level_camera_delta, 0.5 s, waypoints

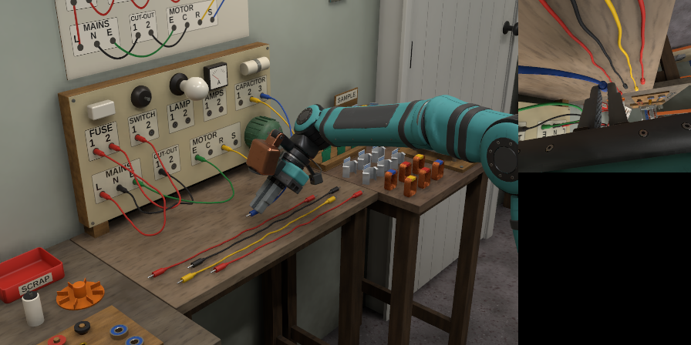R -22 658 1267, -62 69 -37, 57 8 -82, 10. Base. Camera 723, -1 41 91, 100 3 0

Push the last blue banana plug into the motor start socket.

R544471493519568492490 B500500500
